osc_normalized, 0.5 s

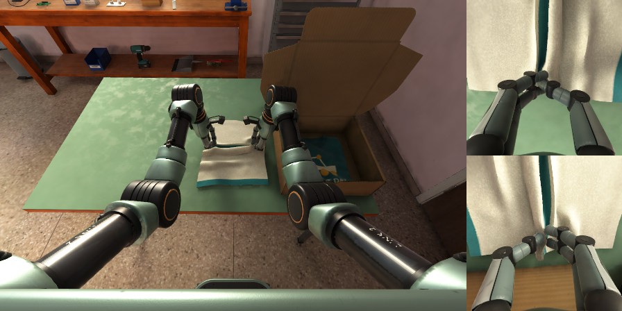R 623 -87 40, 5 21 -98, 100 -3 4, 0, tips 0 -9 143, 12 9 145, -12 9 145. L 626 84 41, 4 -21 -98, -100 0 -4, 0, tips 0 -2 140, 12 -2 143, -12 1 142. Base. Head 0 54. Camera 127 0 663, 58 0 -81, 0 -100 0

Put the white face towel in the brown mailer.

[-0.002, -0.006, 0.121, 0.000, 0.000, 0.000, 1.00, 0.000, 0.000, 0.000, 0.000, 0.000, 0.000, 0.000, 0.000, 0.000, -0.008, 0.002, 0.087, 0.000, 0.000, 0.000, 0.82, 0.000, 0.212, 0.111, 0.000, -0.175, 0.076, 0.000, -0.177, 0.080, 0.000, 0.000, 0.000, 0.000, 0.000]
